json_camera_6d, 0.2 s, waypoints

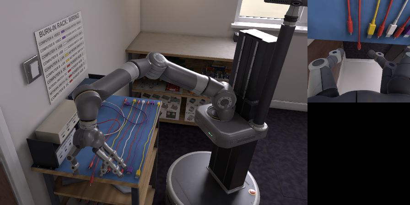R -240 258 927, -2 97 24, 99 5 -11, 71, tips 0 -56 176, 30 125 157, 0 38 178, -30 125 157. Base. Camera 756, 3 -85 -52
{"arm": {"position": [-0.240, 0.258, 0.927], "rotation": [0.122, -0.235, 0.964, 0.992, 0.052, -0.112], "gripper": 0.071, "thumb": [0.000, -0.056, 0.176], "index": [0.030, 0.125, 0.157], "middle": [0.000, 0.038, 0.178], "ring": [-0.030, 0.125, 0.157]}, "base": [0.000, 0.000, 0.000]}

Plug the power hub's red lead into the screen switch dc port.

{"arm": {"position": [-0.240, 0.259, 0.930], "rotation": [0.123, -0.158, 0.980, 0.992, 0.035, -0.119], "gripper": 0.052, "thumb": [0.000, -0.046, 0.176], "index": [0.030, 0.124, 0.156], "middle": [0.000, 0.026, 0.178], "ring": [-0.030, 0.124, 0.157]}, "base": [0.000, 0.000, 0.000]}
